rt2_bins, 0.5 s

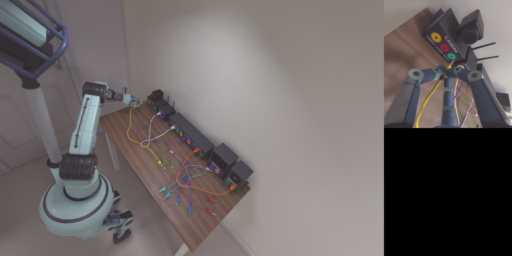R 541 450 920, 84 -21 -50, 4 -90 44, 5, tips 0 -13 146, 3 2 141, -12 7 146. Base. Camera -31 -554 1889, 56 41 -72, 72 -67 18

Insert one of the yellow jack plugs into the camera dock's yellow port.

0 163 153 86 126 123 165 252 127 128 128 129 129 129 128 128 127 128 128 128
